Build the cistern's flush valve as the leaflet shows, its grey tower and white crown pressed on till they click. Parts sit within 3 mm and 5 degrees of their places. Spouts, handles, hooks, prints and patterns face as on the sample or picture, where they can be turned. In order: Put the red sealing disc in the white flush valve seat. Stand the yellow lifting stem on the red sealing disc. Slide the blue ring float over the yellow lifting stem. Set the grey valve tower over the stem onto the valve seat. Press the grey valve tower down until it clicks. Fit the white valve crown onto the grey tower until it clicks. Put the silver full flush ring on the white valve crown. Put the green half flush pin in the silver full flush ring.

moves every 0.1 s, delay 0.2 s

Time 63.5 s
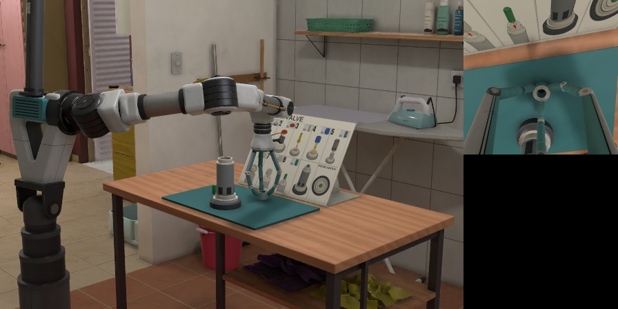C513 R525656810500600500507500400032t500479699i520512699m480512699e488564730

R480443489501500498500
R475437487501500497500
R472434486502500497500i487493496m513491495e492501473
R470434484e493503476
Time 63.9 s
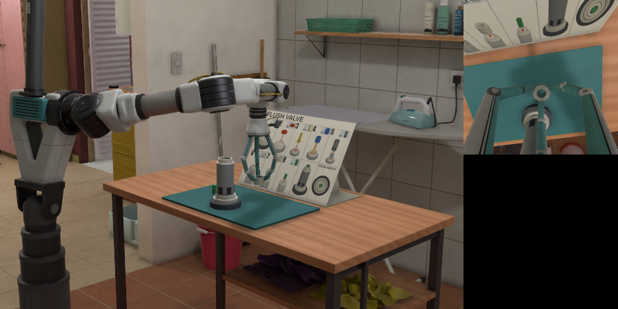C513 R521641808502600502507501400032t500479699i520512699m480512699e487562725

R466438482502500498500
R461444479501500497500
R453458474501500497500
R448475472501500497500
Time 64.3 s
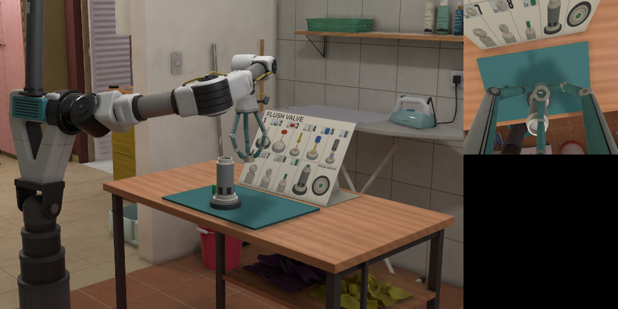C513 R512622803505600504507504400032t500479699i520512699m480512699e484562716

R454495475
R464509481
R478512489500500500500
hold
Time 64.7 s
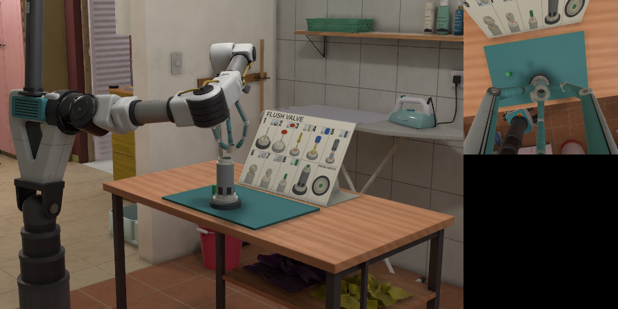C513 R497614795509599506507505400032t500479699i520512699m480512699e482568708

hold
hold
hold
hold
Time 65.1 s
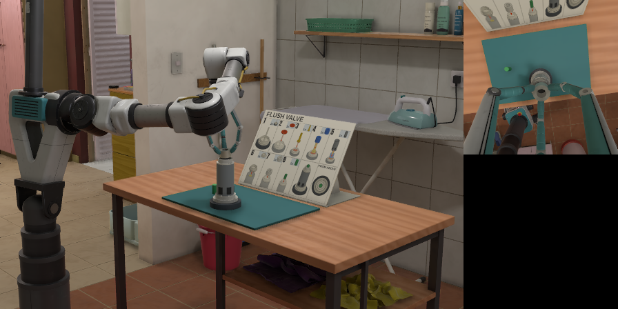C513 R494617793509599506507505400032t500479699i520512699m480512699e481573706

R498501501
R498503501499500500500
R496504500
R495504499
R496504499499500501500
R498505500498500503500
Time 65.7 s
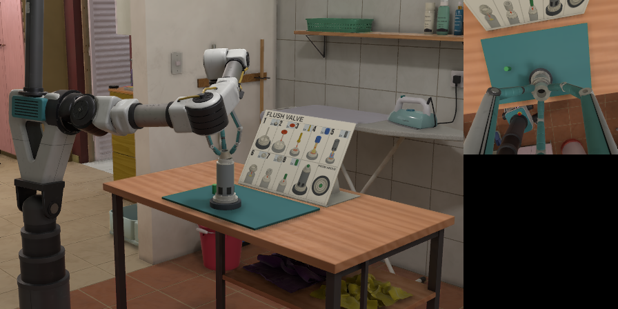C513 R493618794508600505507504400032t500479699i520512699m480512699e481573706

R501506501497500505500
R502506502496500506500
R502505502496500505500
R501503502497500504500
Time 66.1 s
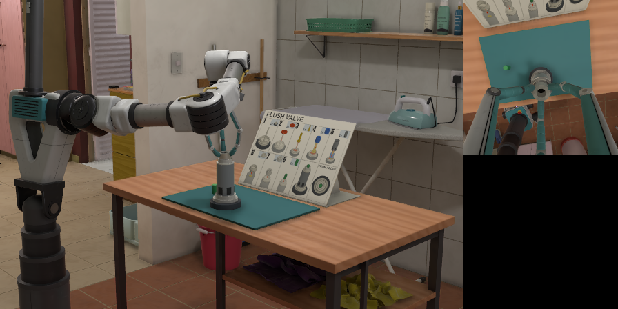C513 R493620794506600503507503400032t500479699i521511699m481511699e481572706

hold
hold
hold
Rt500508498i488493496m511493496
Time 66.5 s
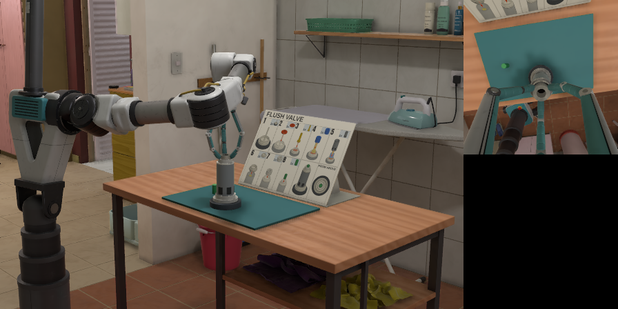C513 R494622794501600500507500400032t500479699i520512699m481512699e482569708

Rt500504499i495497498m505497498
Rt500499500i501500500m500500501
Ri501501500m499500500
Rt500498500i501501500m499501500
Rt500498500i502501500m498501500
Rt500497500i503501500m497501500
Rt500497500i502501500m498501500
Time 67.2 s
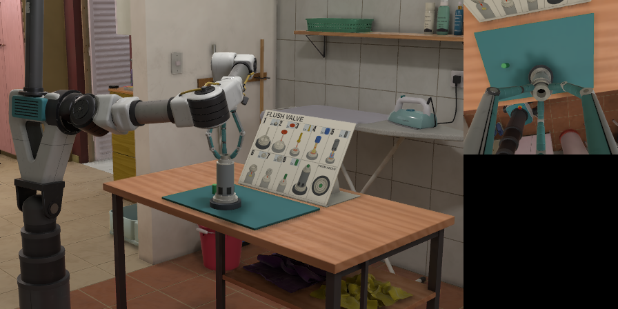C513 R494622794501600499507499400036t500477699i522513699m479513699e482569709

Rt500497500
R498492502m499501500
R497484505t500500501i500500501m500500501
R494480516t500504501i497498501m503498501
R490482530e504471523
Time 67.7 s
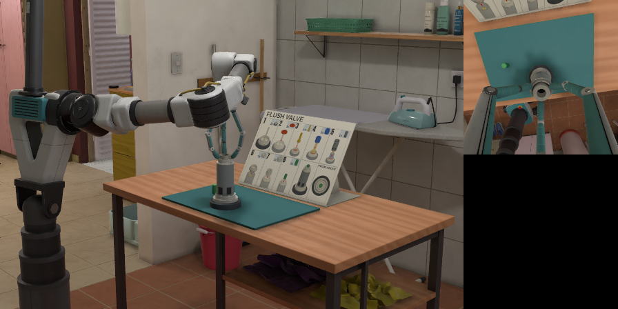C513 R494621794501600499507499400043t500473699i524514699m476514699e482569709

R486492543t500504500i495497500m504497500e506467534
R484504552t500504499i495497499m505497499e506466541
R484520552t500501500i498499500m502499500
R485535547
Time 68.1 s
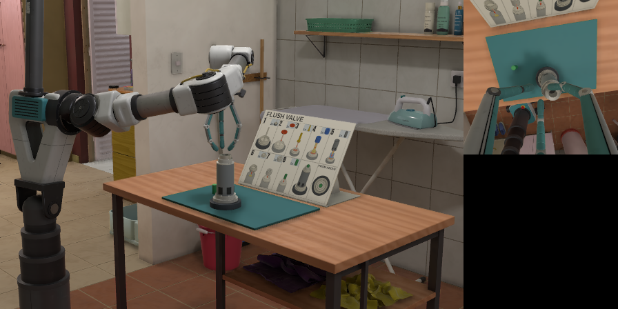C513 R491617804501600499507499400033t500477700i520511700m480512700e483560715

R486546541
R488552537
R489554533502500501500
R490555530e507508531
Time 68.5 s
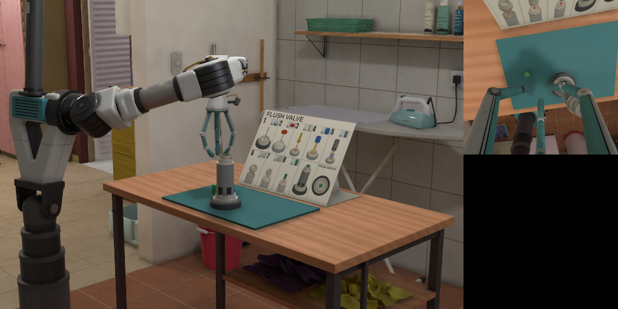C513 R487628819501600499507498400031t500478700i519511700m481511700e485551729

R492550523e507513526
R494543516
R496530509
hold
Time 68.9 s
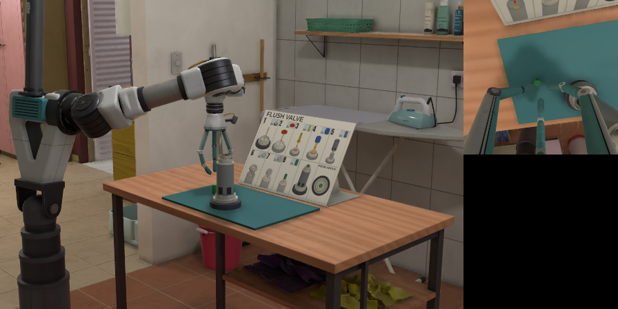C513 R485645828500600499507499400031t500478700i519511700m481511700e487552740

R498506501
hold
hold
hold
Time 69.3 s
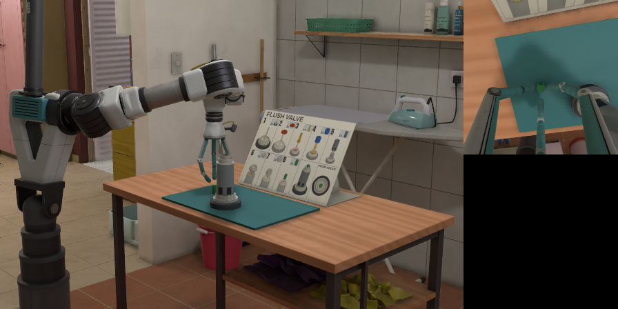C513 R484651830500600500507500400031t500478700i519511700m481511700e488554744

R499507500
R499514500t500504500i497499500m503498500
R499517500t500506500i495497500m505497500
R499513500t500506500m505497500
Rt500506500i495497500m505497500
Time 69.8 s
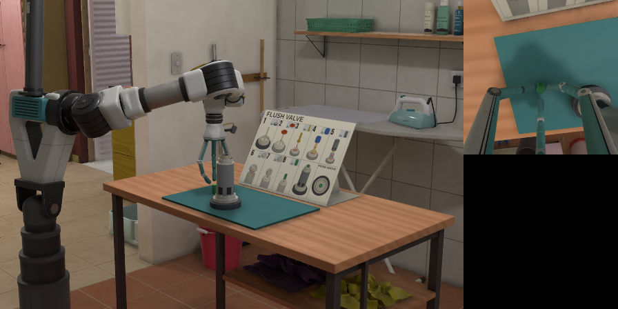C513 R484653830500600500507500400030t500479700i518511700m482511700e488554744

Rt500506500i495497500m505497500
Rt500501500i495497500m501499500
Rt500504498i495497498m506497498
Rt500508496i490494495m511494495
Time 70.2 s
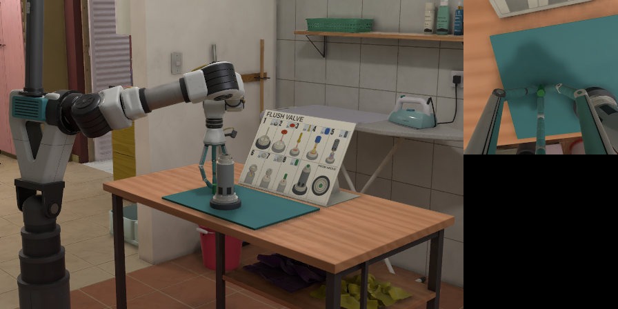C513 R484656830500600500507500400017t500486700i513507700m487507700e488555745

Rt500512495i486492493m515491493
Ri486492494
Rt500511497
hold
R499496500m514492495
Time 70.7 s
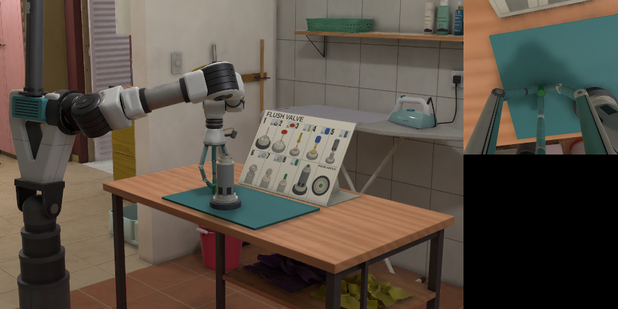C513 R484656830500600500507500400014t500487699i512507699m489507699e488555745

R499492500
R499483498
R499473496
R501461491
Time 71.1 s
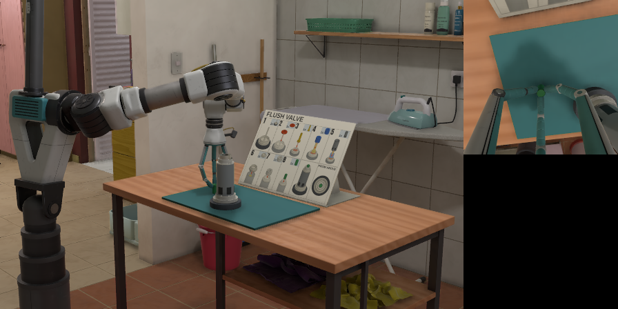C513 R484656830500600500507500400015t500487699i512507699m488507699e488555745

R502451486e496494477
R504443479e495495471
R505437475e494496467
R506434472e494499467
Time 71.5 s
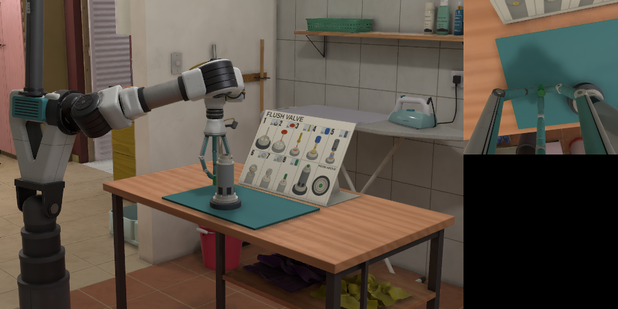C513 R485646828500600500507500400015t500487699i512507699m488507699e487553740

R507434469
R508437464
R509442458
R511456450
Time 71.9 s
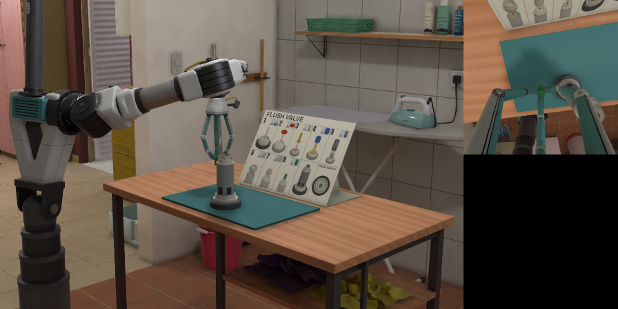C513 R487626819500600501507501400015t500487699i512507699m488507699e485552730

R513472444
R512490448
R510503458
R505506474
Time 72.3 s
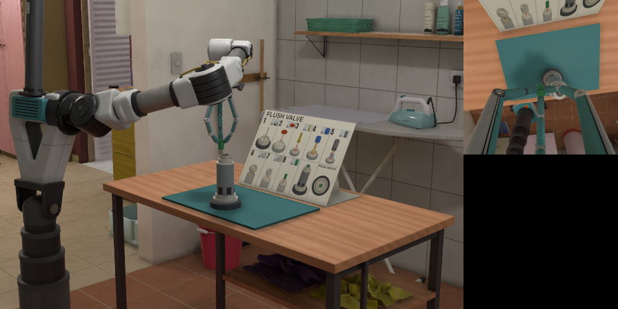C513 R491611805500600501507501400015t500487699i512507699m488507699e483556717

hold
R500501496499500499500
hold
hold
